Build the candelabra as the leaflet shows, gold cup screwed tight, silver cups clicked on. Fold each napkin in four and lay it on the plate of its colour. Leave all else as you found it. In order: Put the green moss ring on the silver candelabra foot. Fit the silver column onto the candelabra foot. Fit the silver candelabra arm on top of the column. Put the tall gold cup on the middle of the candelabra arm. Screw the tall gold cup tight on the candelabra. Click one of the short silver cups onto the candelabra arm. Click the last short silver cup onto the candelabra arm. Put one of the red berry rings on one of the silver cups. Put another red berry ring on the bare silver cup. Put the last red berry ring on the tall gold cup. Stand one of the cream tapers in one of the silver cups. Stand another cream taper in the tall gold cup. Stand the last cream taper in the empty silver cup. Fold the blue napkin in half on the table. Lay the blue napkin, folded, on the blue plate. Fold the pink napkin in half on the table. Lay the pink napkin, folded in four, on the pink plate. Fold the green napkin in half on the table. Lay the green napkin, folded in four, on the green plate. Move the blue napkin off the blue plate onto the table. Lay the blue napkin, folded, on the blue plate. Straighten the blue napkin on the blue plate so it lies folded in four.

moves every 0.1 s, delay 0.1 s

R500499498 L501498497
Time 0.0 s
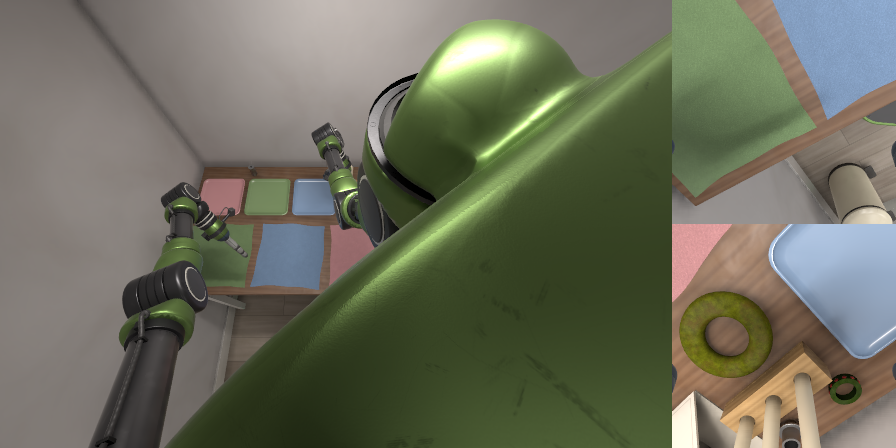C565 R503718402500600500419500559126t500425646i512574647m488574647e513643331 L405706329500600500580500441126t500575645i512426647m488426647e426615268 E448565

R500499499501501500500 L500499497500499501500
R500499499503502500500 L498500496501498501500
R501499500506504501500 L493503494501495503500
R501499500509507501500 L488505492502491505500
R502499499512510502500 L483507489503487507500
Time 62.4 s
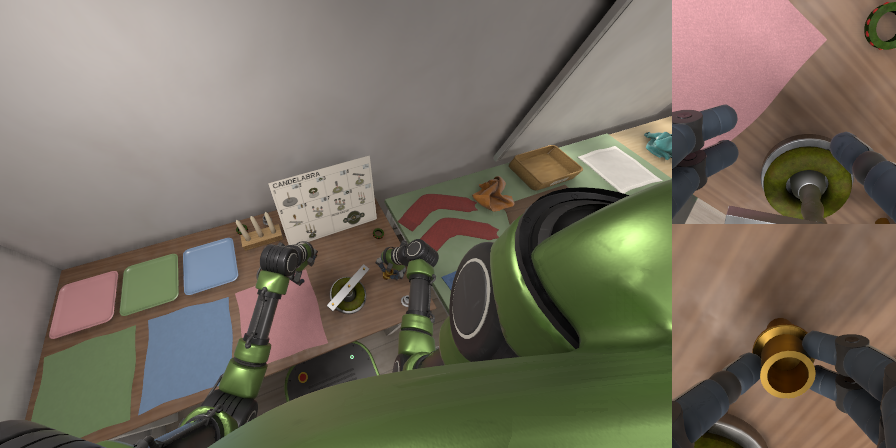C558 R551726340503600499587496451023t500479646i512520647m488520647e545654250 L474700330500600500552500585055t500537645i512464646m488465646e447656231 E480558

Rt500518494i500488497m500492497
Ri500488496m500490496
Rt500514495i500487496
hold
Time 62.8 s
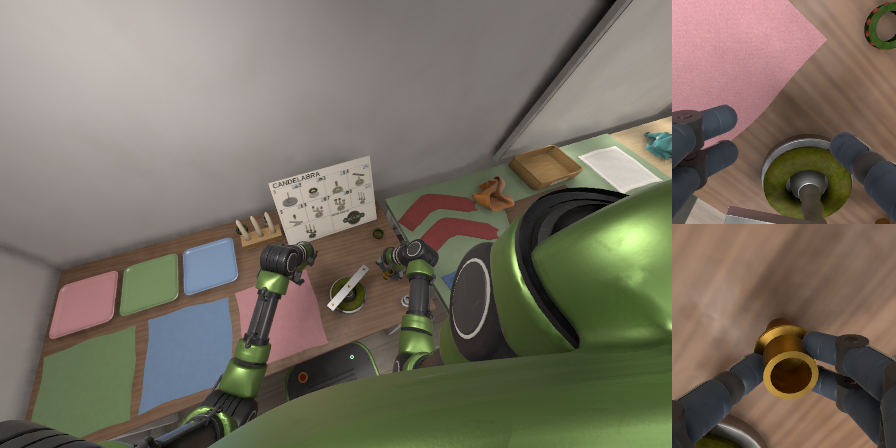C558 R551726340503600499587496451020t500482645i512519647m488519647e545654250 L474700330500600500552500585055t500537645i512464646m488465646e447656231 E480558

hold
R500498499 L500500499
R500496499e500497501 Le500497500
R500492499e500493501 Le500493500
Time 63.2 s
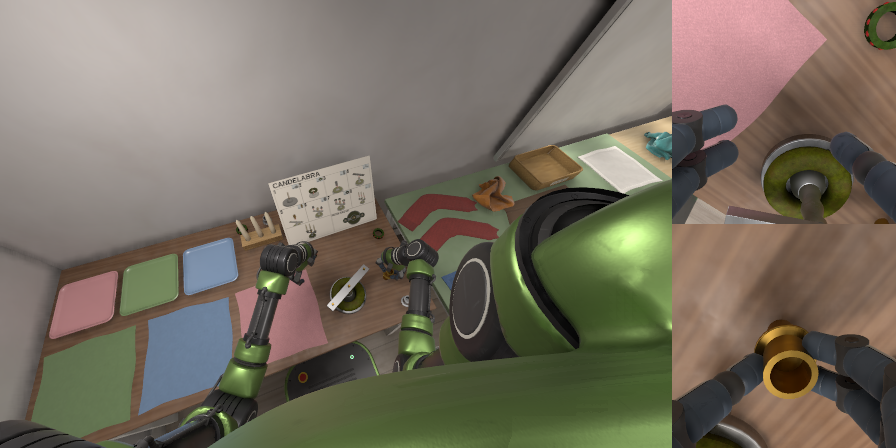C558 R551726340503600499587496451020t500482645i512519647m488519646e545654250 L474700330500600500552500585055t500537645i512464646m488465646e447656231 E480558

R500488499e500488501 L500500499e500488499
R499484499e500484501 Le500484499
R499480499e500481501 Le500481499
R500477499t500515494i500485495m500488496e500478501 Le500478499
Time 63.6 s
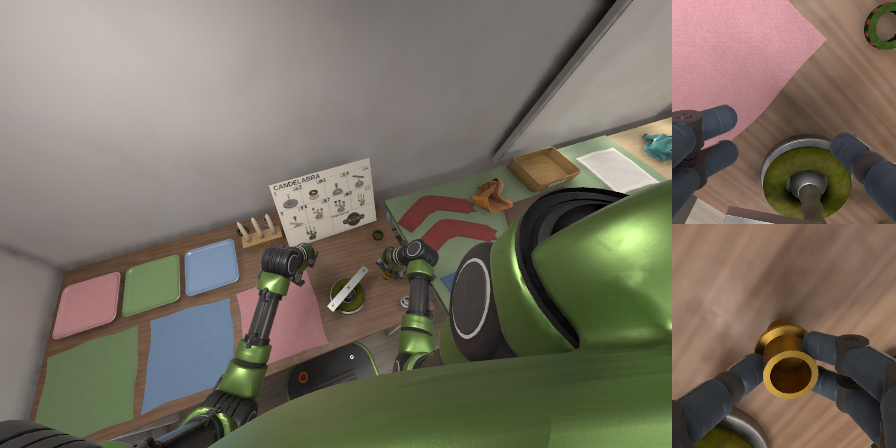C558 R551726340503600499587496451020t500482645i512519647m488519646e545655250 L474704330500600500552500585055t500537645i512464646m488465646e447657231 E480558

R500475499t500517493i500484494m500486495e500476501 Le500476499
R500473499t500519492i500482493m500485494e500474501 Le500474499
R500472499e500473501 Le500473500
R500472499e500473501 Le500472501
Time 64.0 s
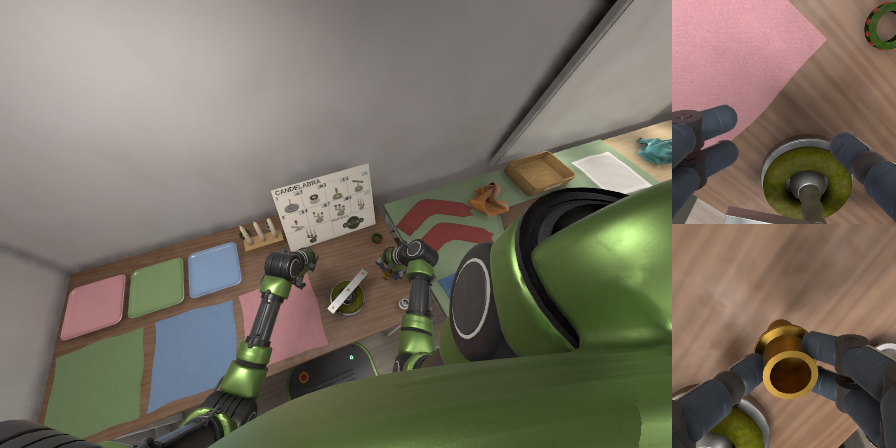C558 R551726340503600499587496451020t500482645i512519647m488519646e545655250 L474712330500600500552500585055t500537645i512464646m488465646e447657231 E480558

R500473499i500483494e500473501 Le500473501
R500475499e500475501 Le500475502
R500477499e500477501 Le500477502
R500479499e500481500 Le500480502
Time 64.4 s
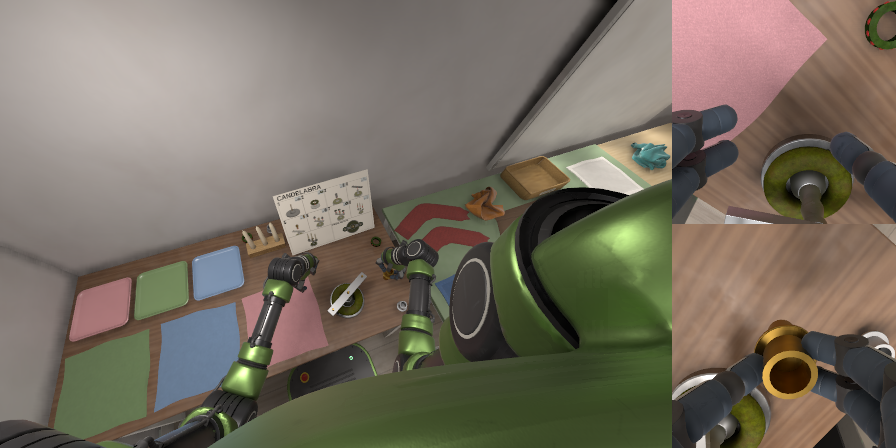C558 R551726340503600499587496451020t500482645i512519647m488519646e545655250 L474721330500600500552500585055t500537645i512464646m488465646e447657231 E480558

R499483499e500484500 Le500484502
R499487499e500488500 L500498499
hold
R500495499
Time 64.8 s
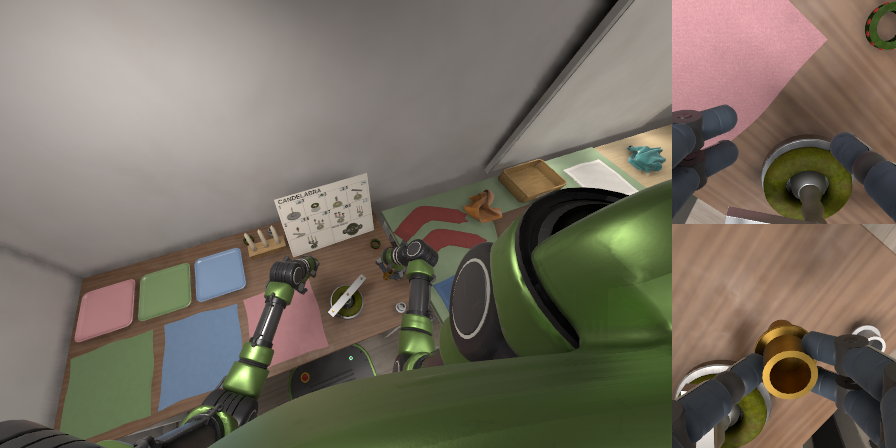C558 R551726340503600499587496451020t500482645i512519647m488519646e545655250 L474726330500600500552500585055t500537645i512464646m488465646e447656232 E480558

hold
hold
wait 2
R499497499500499500500
R498496499500497500500
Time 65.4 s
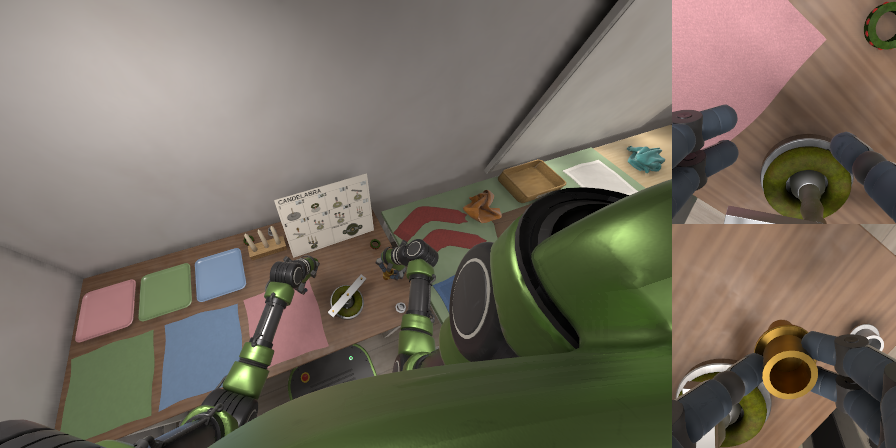C558 R551726340503600499587496451020t500482645i512519647m488519646e545654250 L474726330500600500552500585055t500537645i512464646m488465646e447656232 E480558

R496493499500493499500
R494489499500490499500
R491484499500485498500
R488481498500482497500
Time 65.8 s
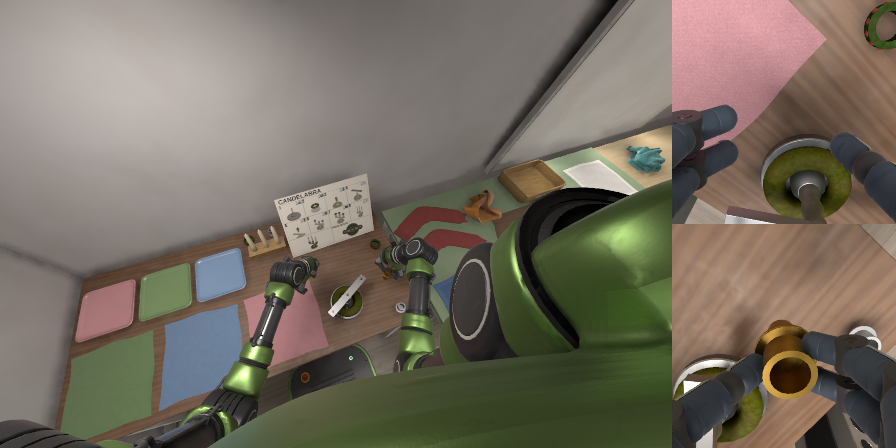C558 R550724340504600499590496457020t500482645i512519647m488519646e545654250 L474726330500600500552500585055t500537645i512464646m488465646e447656232 E480558

R484480496501480497500
R480482494501479497500
R480486493500478498500
R482491492500477499500
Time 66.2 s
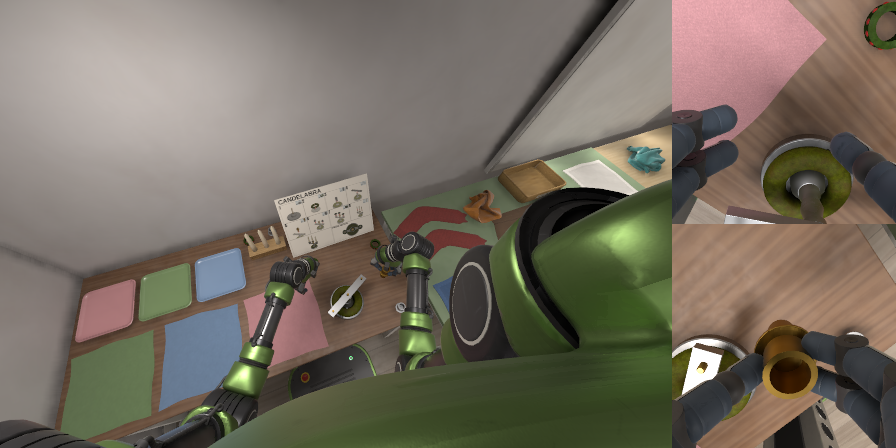C558 R546719340507600500596493474020t500482645i512519647m488519646e546654250 L474726330500600500552500585055t500537645i512464646m488465646e447656232 E480558

R483495492500477500500
R482497490500477500500
R480498489500478500500
R478498488500478500500
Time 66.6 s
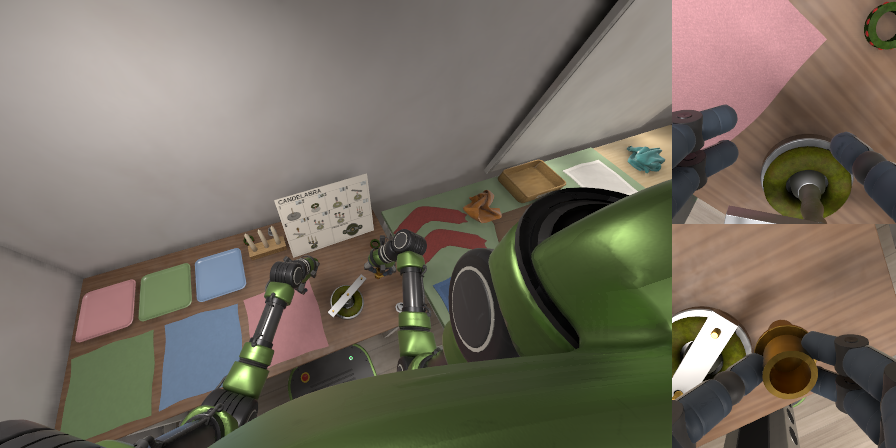C558 R539716337508600503600492503020t500482645i512519647m488519646e548654250 L474726330500600500552500585055t500537645i512464646m488465646e447656232 E480558

R477499487500478500500
R477499487500477501500
R478499487500477501500
R479499488499477501500
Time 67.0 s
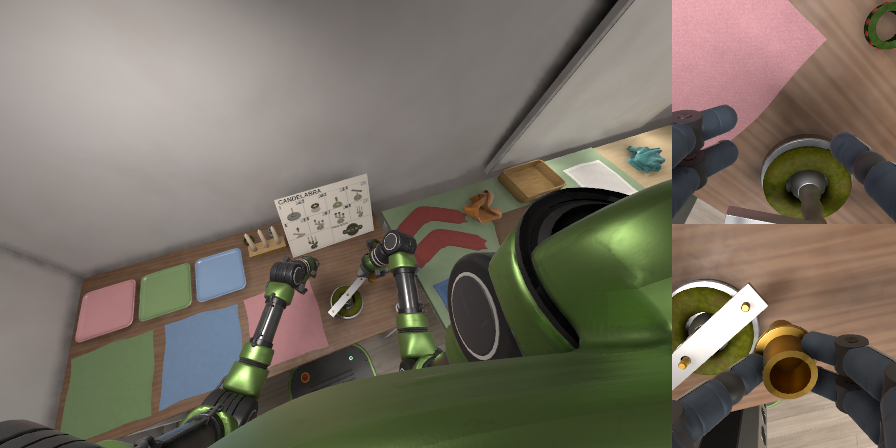C558 R532716333508600505596491528020t500482645i512519647m488519646e550654249 L474726330500600500552500585055t500537645i512464646m488465646e447656232 E480558

R481499489499478500500
R482499490500478500500
R481501488500478500500
R479502486500477500500
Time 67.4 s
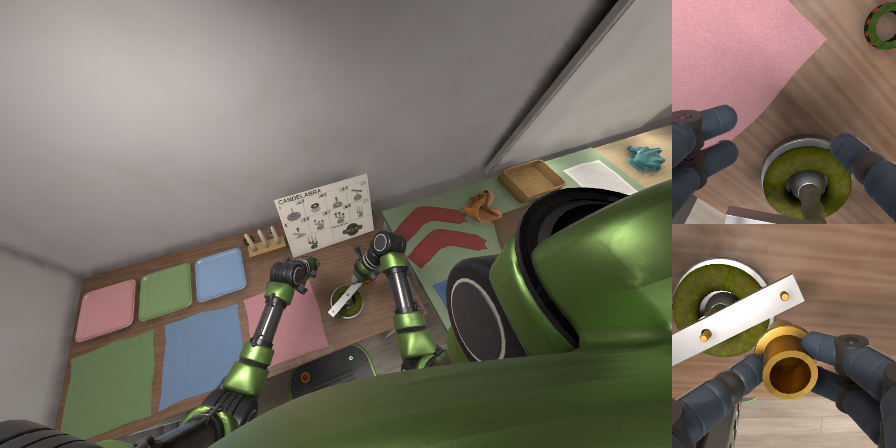C558 R526716330506600507586491551020t500482645i512519647m488519646e552654250 L474726330500600500552500585055t500537645i512464646m488465646e447656232 E480558

R477504484500477500500
R477505484500477500500
R479505485499478501500
R481505486499479501500
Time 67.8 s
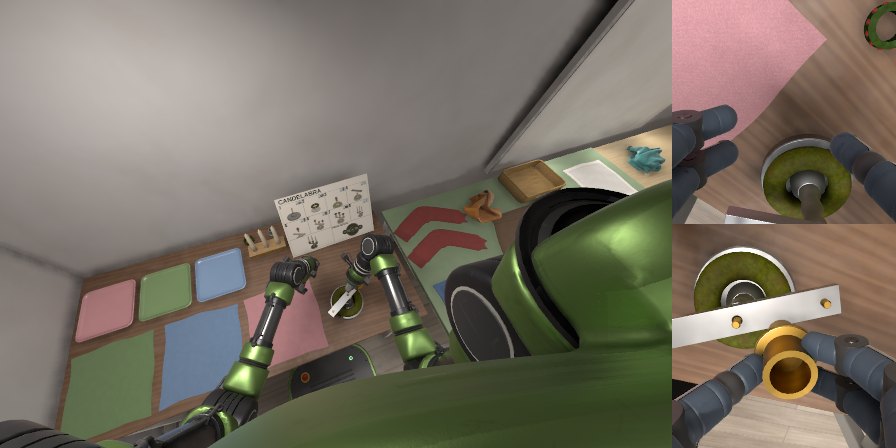C558 R520717326505600508572491569020t500482645i512519647m488519646e554655251 L474726330500600500552500585055t500537645i512464646m488465646e447656232 E480558

R484504488500481501500
R487504490500484500500
R491503492500488500500
R494502494500492500500
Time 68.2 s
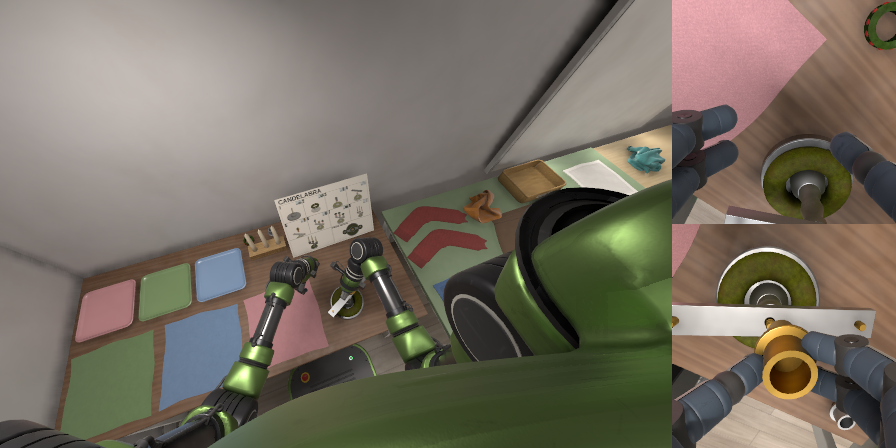C558 R513719321502600508552492585020t500482645i512519647m488519646e555655252 L474726330500600500552500585055t500537645i512464646m488465646e447656232 E480558

hold
hold
hold
hold
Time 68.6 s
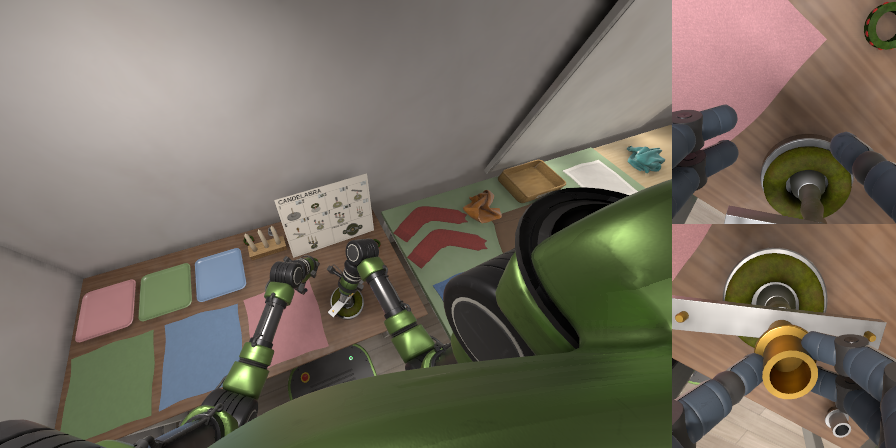C558 R512720320502600509546492588020t500482645i512519647m488519646e555655253 L474726330500600500552500585055t500537645i512464646m488465646e447656232 E480558

hold
R500500499
R500501499t500518493m500485494
hold
R500502499
hold
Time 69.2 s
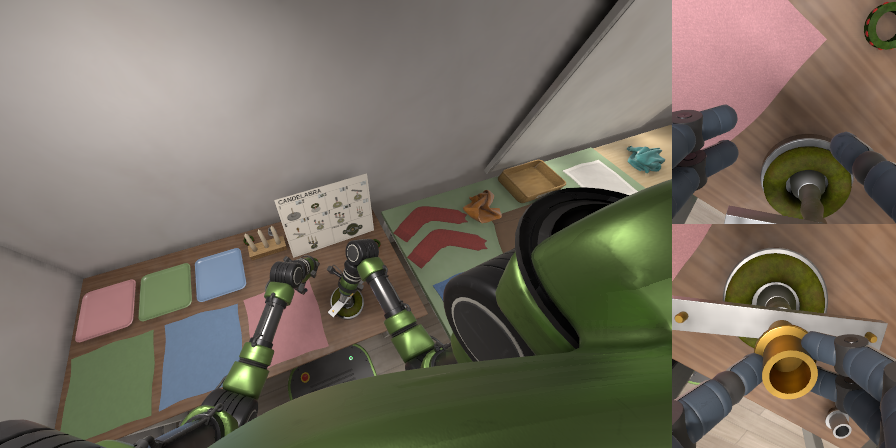C558 R512720320501600508546492588020t500482645i512519647m488519646e555655253 L474726330500600500552500585055t500537645i512464646m488465646e447656232 E480558

R500503499
R500503499501500500500
R500503499
R500502499
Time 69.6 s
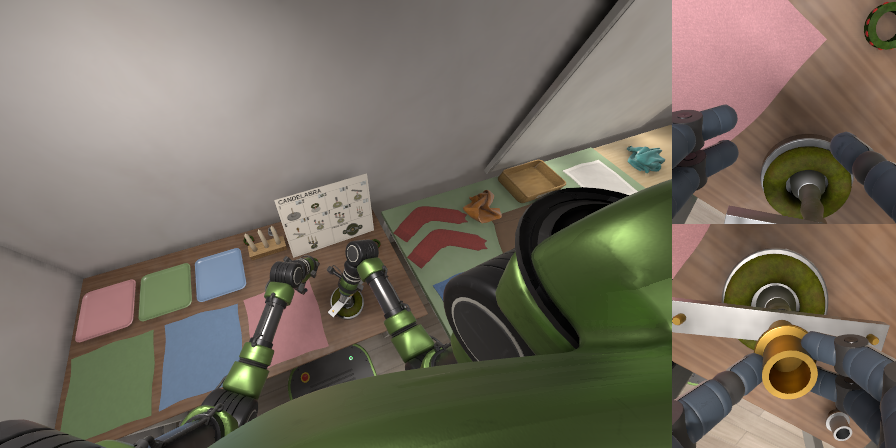C558 R512721320501600509546491588020t500482645i512519647m488519646e555655253 L474726330500600500552500585055t500537645i512464646m488465646e447656232 E480558

hold
R500500499
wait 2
R500500499
R500501499
hold
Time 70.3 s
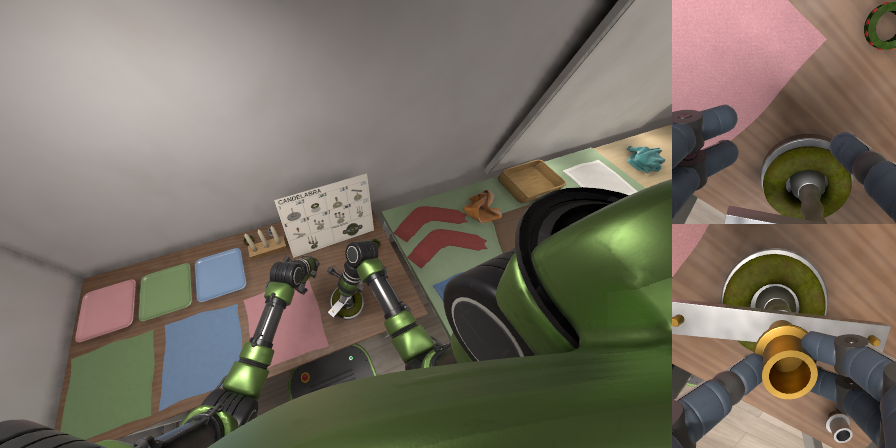C558 R512722320501600509546491588020t500482645i512519647m488519646e555655253 L474726330500600500552500585055t500537645i512464646m488465646e447656232 E480558

R500501499
R500501499
hold
hold
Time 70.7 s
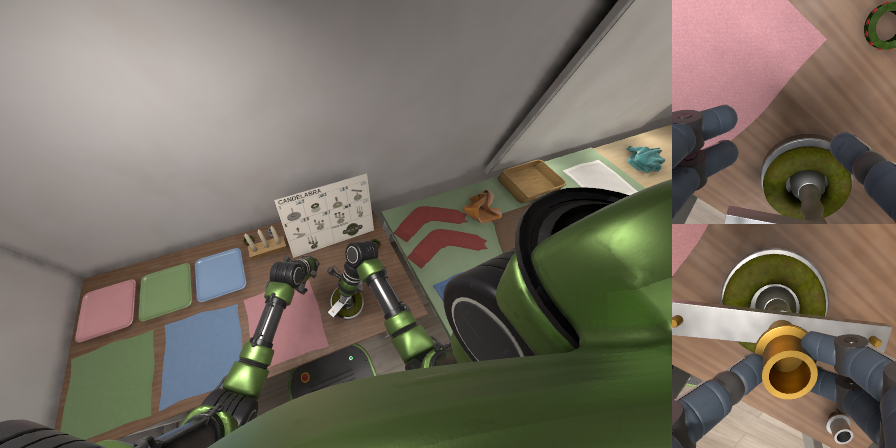C558 R512723320501600509546491588020t500482645i512519647m488519646e555655253 L474726330500600500552500585055t500537645i512464646m488465646e447656232 E480558

hold
hold
hold
R500499498
R500499497
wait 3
R500500497
R500501497
R500502497
hold
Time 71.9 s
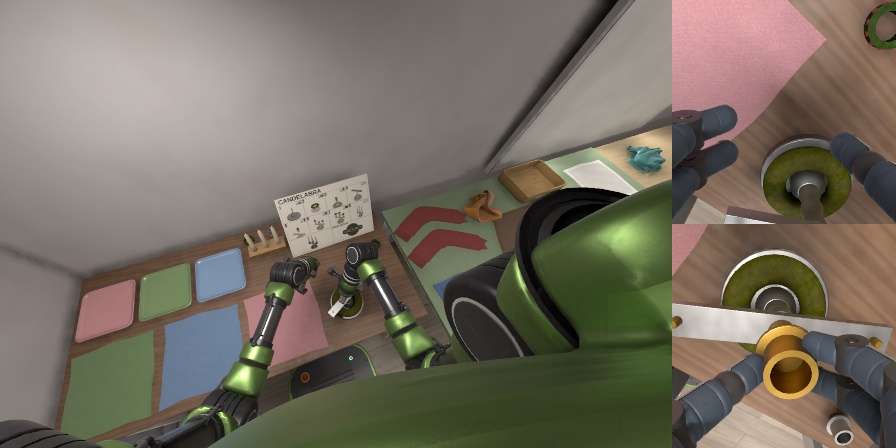C558 R512723320501600510546491588020t500482645i512519647m488519646e555655253 L474726330500600500552500585055t500537645i512464646m488465646e447656231 E480558

hold
Ri500482493m500484494
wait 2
R500501497499502500500
R500501497499504500500
R500501497500509500500
R500502497500513500500
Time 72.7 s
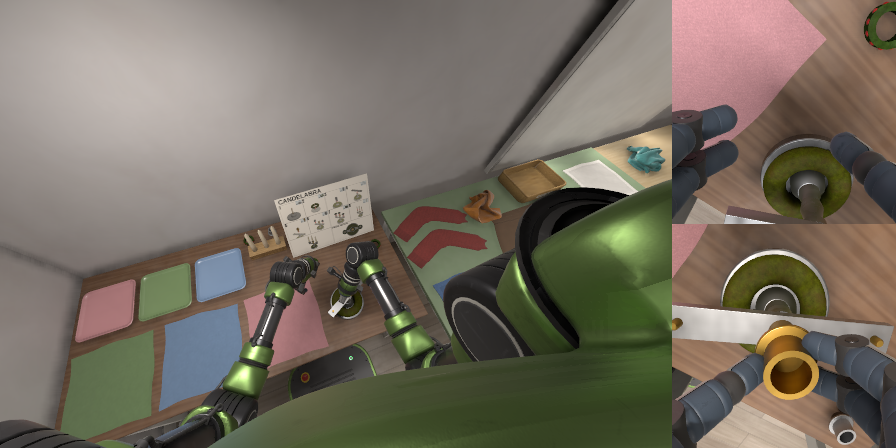C558 R512723320501600509547491588020t500482645i512519647m488519646e555655253 L474726330500600500552500585055t500537645i512464646m488465646e447656231 E480558

R500501497500517500500
R499501497500520500500
R499501497500523500500
R499501497499524500500
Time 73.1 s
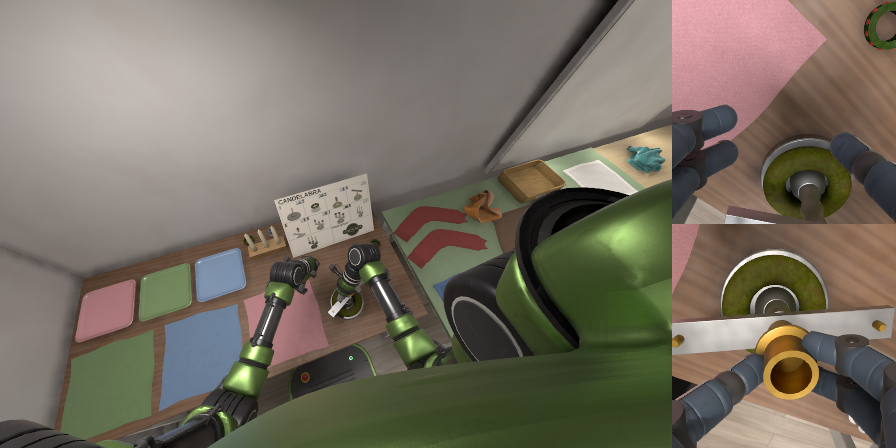C558 R511723320503600509564491577020t500482645i512519647m488519646e556654251 L474726330500600500552500585055t500537645i512464646m488465646e447656231 E480558

R499501497499524500500
R499501497500524500500
R499501497500523500500
R499501497500523501500
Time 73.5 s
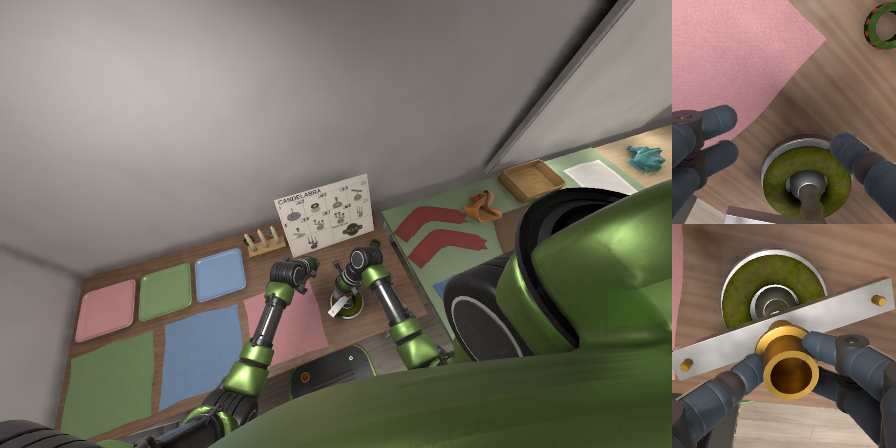C558 R511723320506600508582491557020t500482645i512519647m488519646e557654248 L474726330500600500552500585055t500537645i512464646m488465646e447656231 E480558

R499501497500524501500
R499501498500524500500
R499501497500524500500
R499501497500524500500
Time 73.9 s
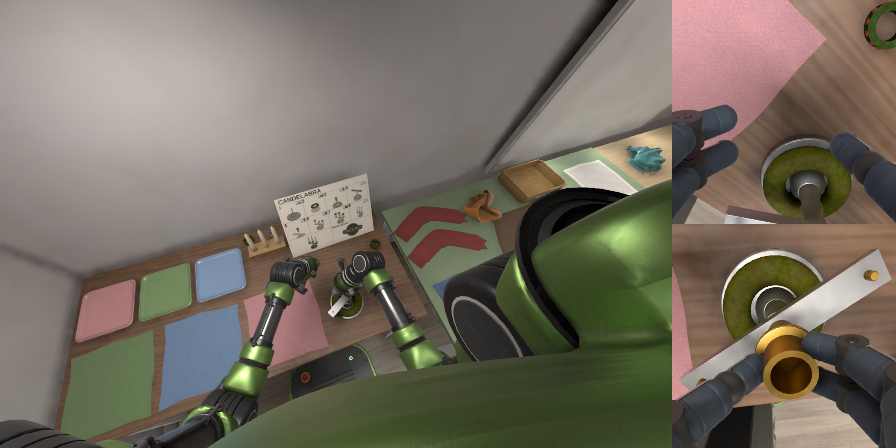C558 R511723321507600506594491534020t500482645i512519647m488519646e558653245 L474726330500600500552500585055t500537645i512464646m488465646e447656231 E480558

R499501498500524500500
R499501498500524500500
R499501498500523501500t500517494i500481493
R499501498500523501500
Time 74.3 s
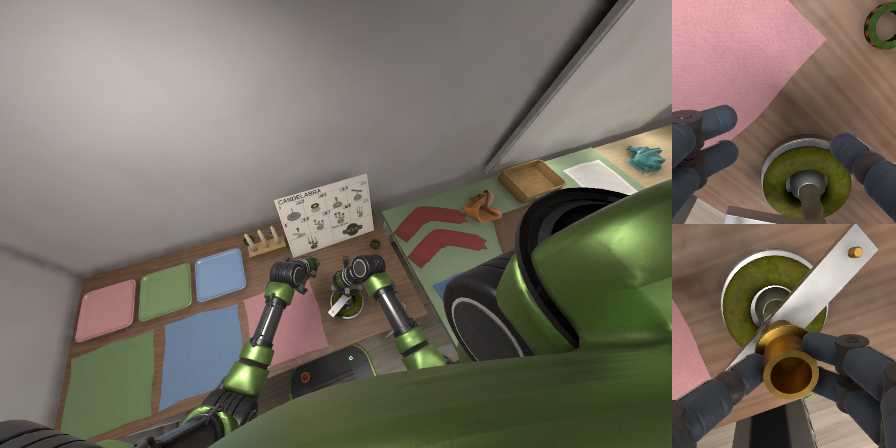C558 R511723321509600504599491508020t500482645i512519647m488519646e560652243 L474726330500600500552500585055t500537645i512464646m488465646e447656232 E480558

R499501498500524500500
R498501498500524500500
R498501498500524500500
R499501498500524501500
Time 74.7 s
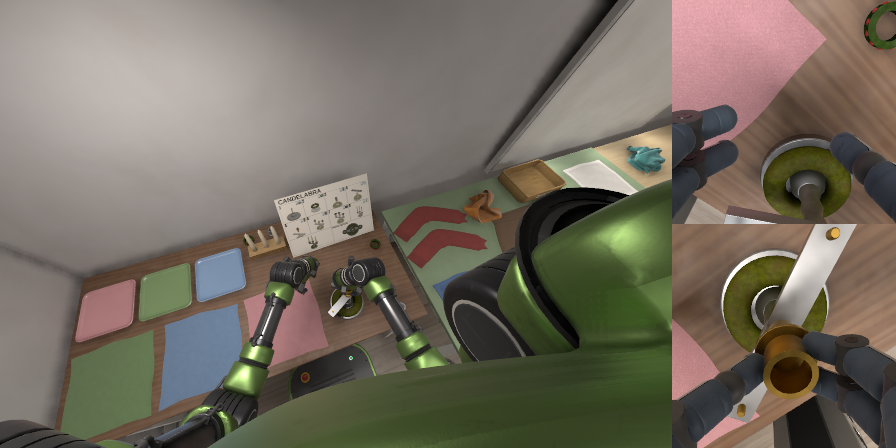C558 R511723321509600502598491482020t500482645i512519647m488519646e562652242 L474726330500600500552500585055t500537645i512464646m488465646e447656232 E480558

R499501498500524501500
R499501498500523500500
R499501498500523500500
R499501498500523500500
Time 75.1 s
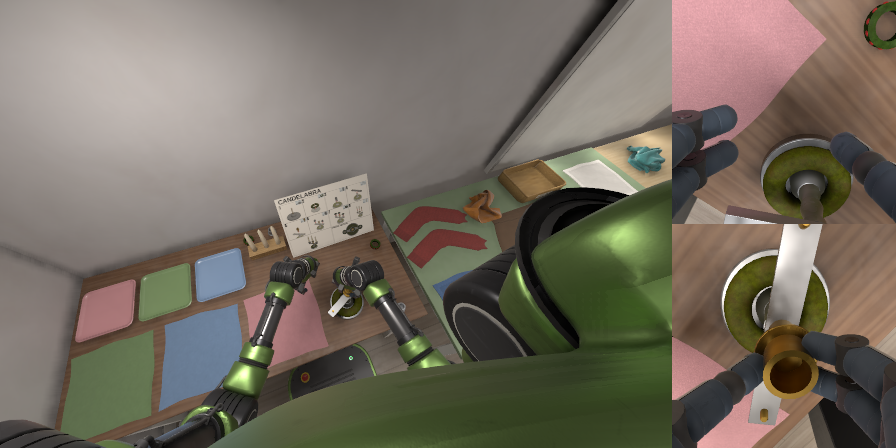C558 R511723321509600499590491457020t500482645i512519647m488519646e564651240 L474726330500600500552500585055t500537645i512464646m488465646e447656232 E480558

R499501498500522500500
R499501498500520500500
R498501498500515500500
R498501498500511500500
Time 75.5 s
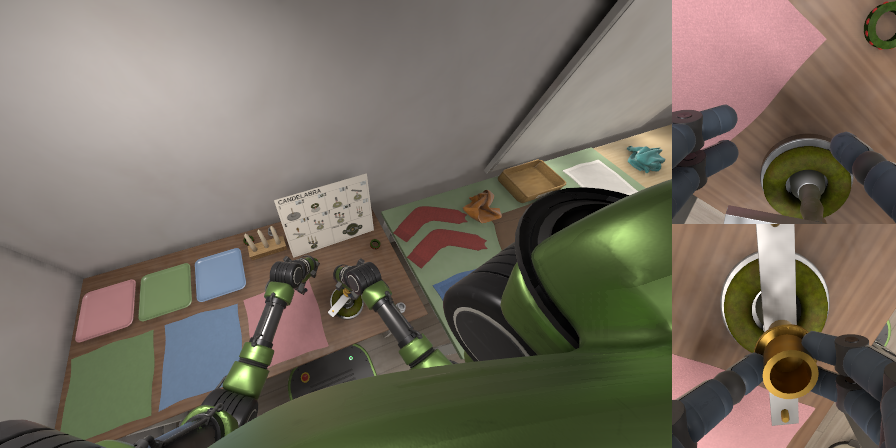C558 R511723322509600497577491437020t500482645i512519647m488519646e565651241 L473726330500600500552500585055t500537645i512464646m488465646e447656232 E480558

hold
hold
hold
hold
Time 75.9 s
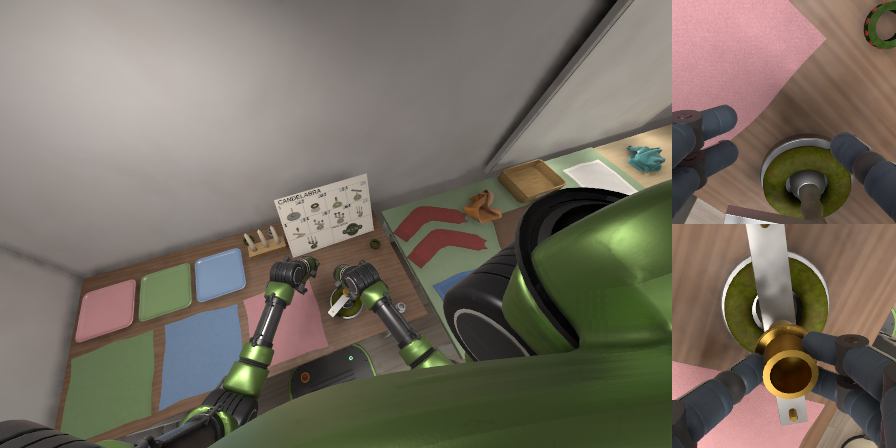C558 R511723322509600497573491432020t500482645i512519647m488519646e566651241 L473726330500600500552500585055t500537645i512464646m488465646e447656232 E480558

hold
Rt500509497i500490497m500492497
R499500498t500499500i500499500m500499500
Rt500498500i500501500m500501500
R499499498t500497500i500502500m500503500
Rt500497500i500503500m500504500
R500498499500499500500t500491500i500507500m500508500
R500498499500497500500t500490500i500510499m500509500
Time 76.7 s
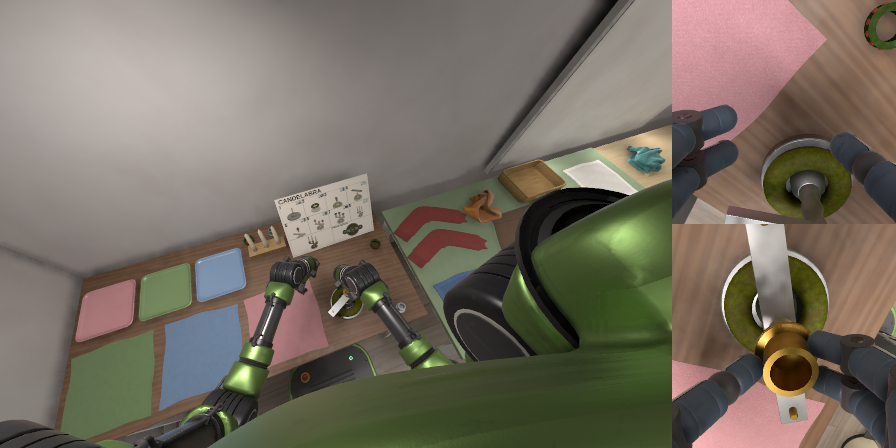C558 R511723321509600497573491432027t500478646i512523647m488523646e566651241 L474726330500600500552500585055t500537645i512464646m488465646e447656232 E480558

R500498499500494500500m500506500
R500499499500489499500i500504500
R500499499499483499500
R500499498499476498500i500499500
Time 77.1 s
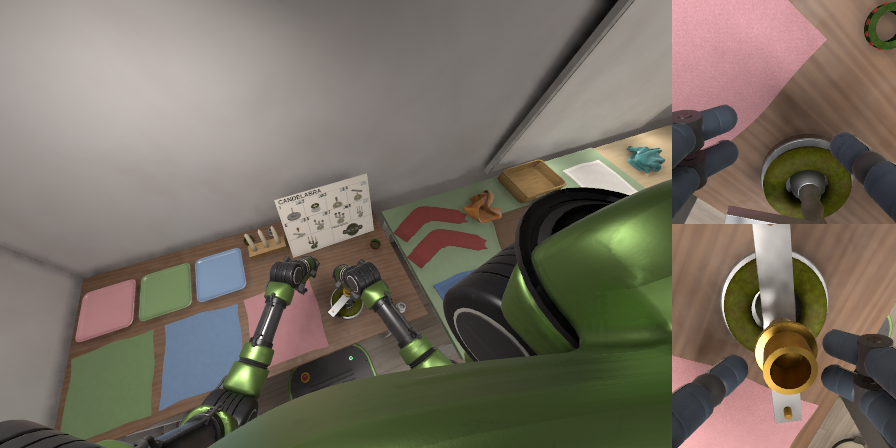C558 R511723321510600497578491438044t500469646i512531647m488530646e566651241 L474726330500600500552500585055t500537645i512464646m488465646e447656232 E480558

R499499498498470498500
R499499498497464496500
R498499498497460495500
R499499498497458494500
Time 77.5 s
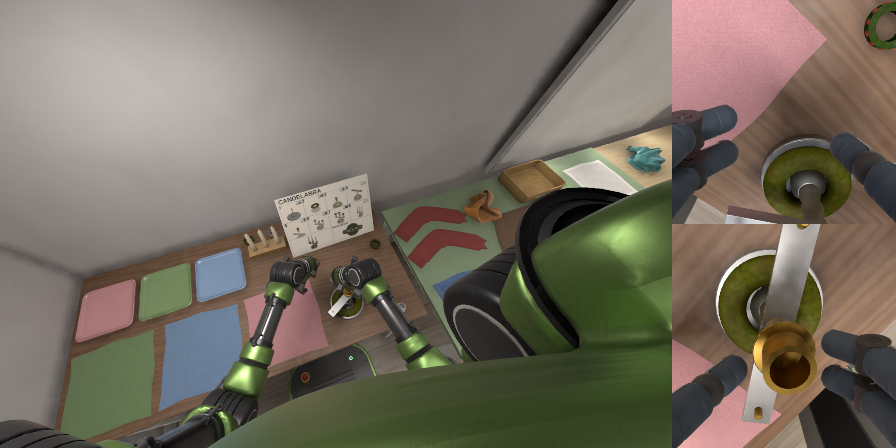C558 R511723321514599499594486468044t500469646i512530647m488530646e564651242 L474726330500600500552500585055t500537645i512464646m488465646e447656232 E480558

R499498498498457494500
R499498498498457493500
R499498497499457493500
R499498497500457493500
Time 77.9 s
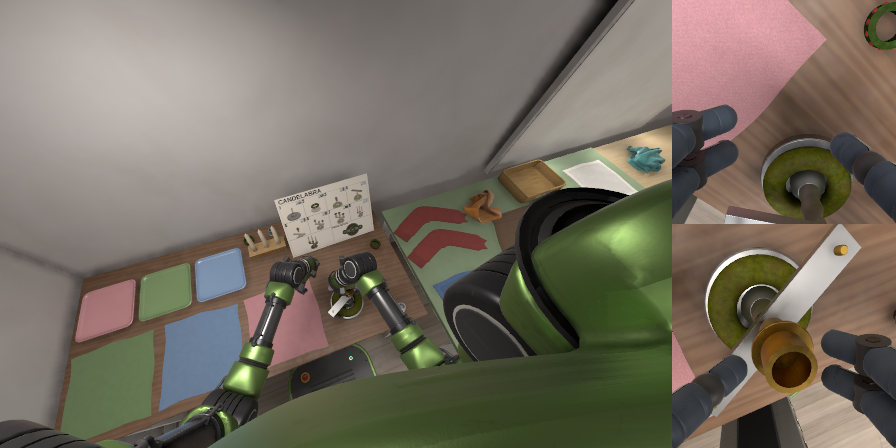C558 R511722321521598505596479516044t500469646i512530647m488530646e561653247 L474726330500600500552500585055t500537645i512464646m488465646e447656232 E480558

R500499496501457494500
R500498497502457495500
R501499497502457496500
R502499497502457497500
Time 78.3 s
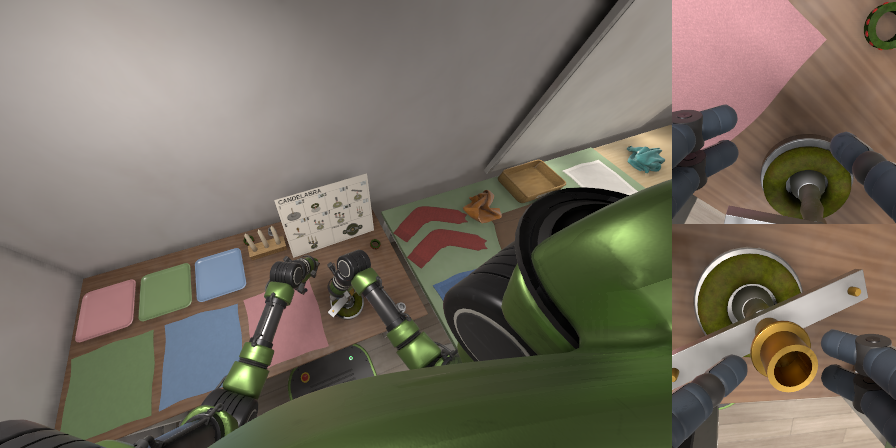C558 R511722320522596518576472559044t500469646i512530647m488530646e560654250 L474726330500600500552500585055t500537645i512464646m488465646e447656232 E480558

R502499497502457498500
R502499497501457499500
R502499497500457499500
R502499498500457499500
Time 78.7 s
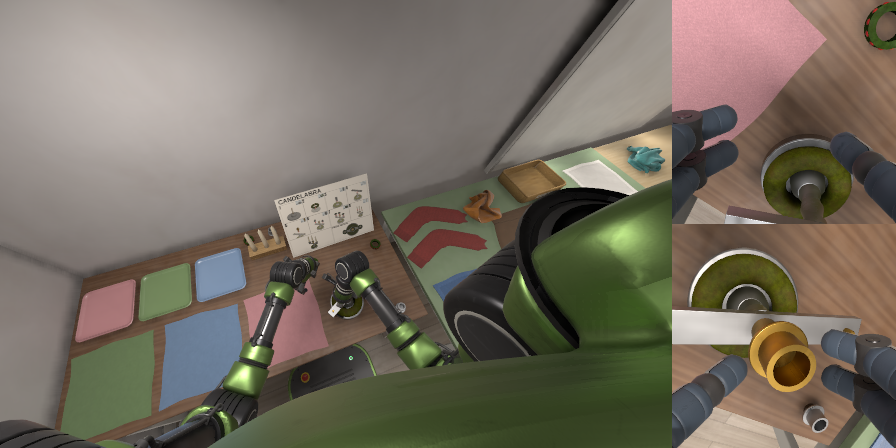C558 R511722320512595528539469587044t500469646i512530647m488530646e561654250 L474726330500600500552500585055t500537645i512464646m488465646e447656232 E480558

R502500498500457500500
R503500498500457500500
R503500499500456500500
R503499499500456499500
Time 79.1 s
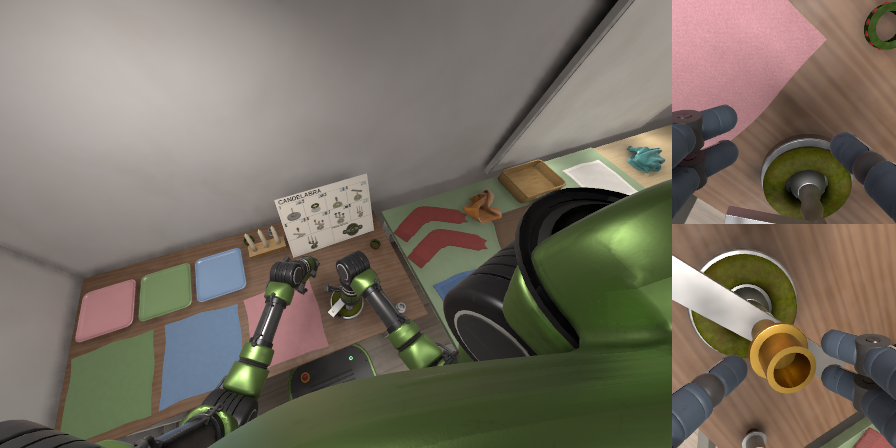C558 R512722320497595531493469595044t500469646i512530647m488530646e561653249 L474726330500600500552500585055t500537645i512464646m488465646e447656232 E480558

R502499499500456499500
R502499500500457500500
R502500500500457500500
R502500500500457500500
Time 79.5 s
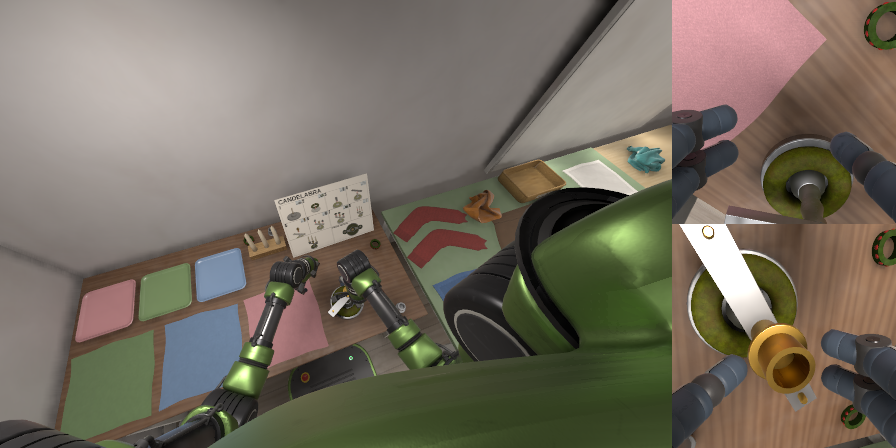C558 R512722320483595526449469580044t500469646i512530647m488530646e561653249 L474726330500600500552500585055t500537645i512464646m488465646e447656232 E480558

R502500500500456499500
R502499501500456499500
R502499501500456500500
R501499501500457500500
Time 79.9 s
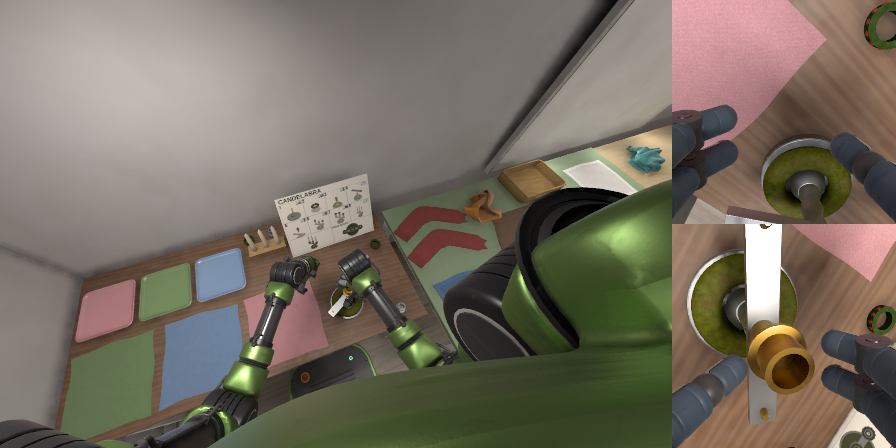C558 R513722321473595515417469546044t500469646i512530647m488530646e561653249 L474726330500600500552500585055t500537645i512464646m488465646e447656232 E480558

R501500501500457500500
R501500501501456499500
R501499501501456499500
R500499501501456500500
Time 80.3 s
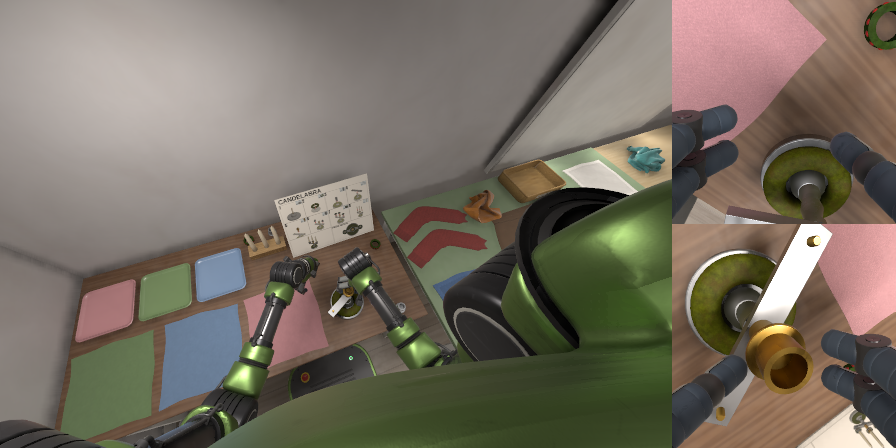C558 R513722321469595500405469501044t500469646i512530647m488530646e560654249 L474726330500600500552500585055t500537645i512464646m488465646e447656232 E480558

R500499501500457500500
R500500501500457500500
R500500501501457500500
R499499501501456500500
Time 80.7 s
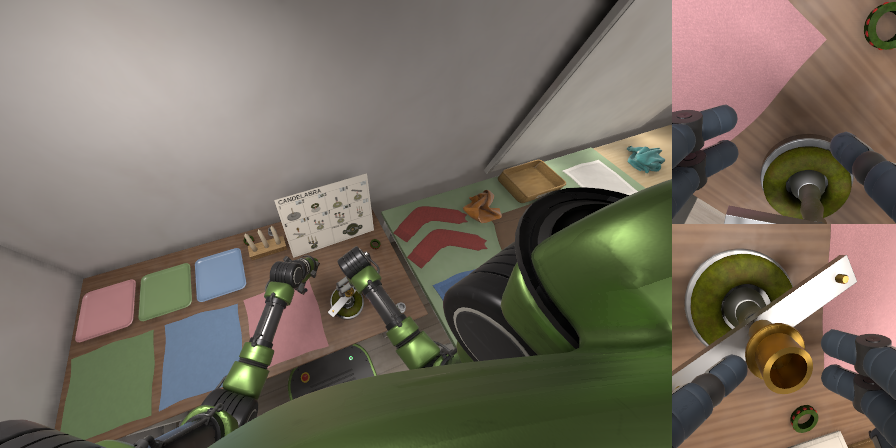C558 R513722321472595485416469456044t500469646i512530647m488530646e560654250 L474726330500600500552500585055t500537645i512464646m488465646e447656232 E480558

R498499501501456500500
R498499501501456500500
R498499501501457500500
R498499500501457500500
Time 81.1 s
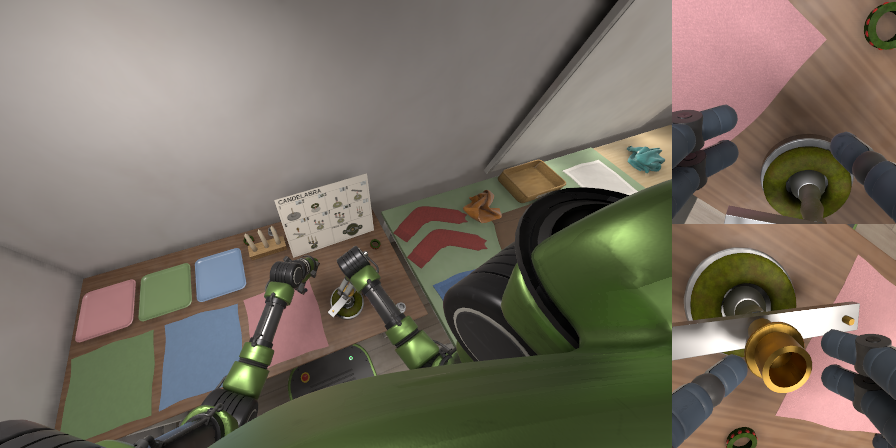C558 R512722322483595474447469421044t500469646i512530647m488530646e560654250 L474726330500600500552500585055t500537645i512464646m488465646e447656232 E480558

R498499500500457500500
R498500500500459500500
R498500500500462500500
R498500500501467500500
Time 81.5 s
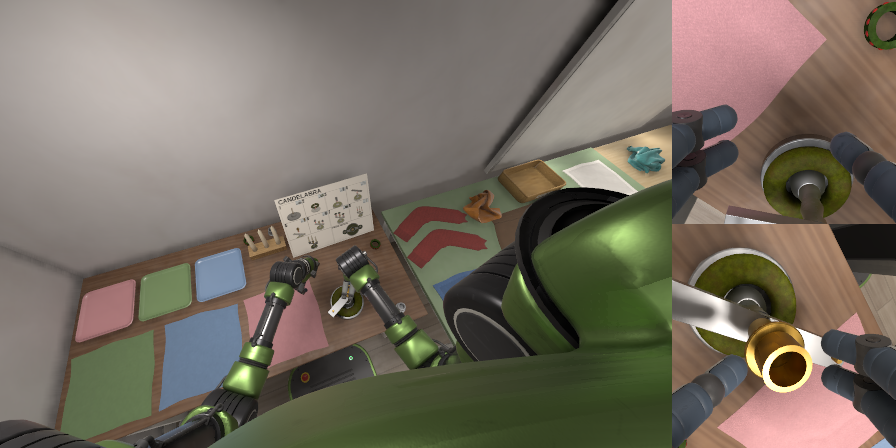C558 R512722322495595469484469406044t500469646i512530647m488530646e559654251 L474726330500600500552500585055t500537645i512464646m488465646e447656232 E480558

R498499499501473500500
R499499499501481501500
R500499498500487501500
R500500499
